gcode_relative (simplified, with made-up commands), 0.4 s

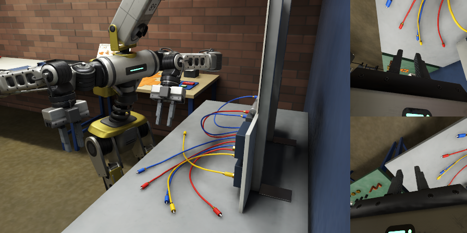R 314 -432 206, 13 1 -99, 0 100 1, 29. L 414 -159 215, 18 -46 -87, 93 37 0, 29. Base. Camera 993 -767 569, -61 70 -37, 76 65 -1

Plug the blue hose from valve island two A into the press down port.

T2 G91 G1 X-33.1 Y-11.1 Z-19.9 A0.1 B0.0 C-15.2 S28.5
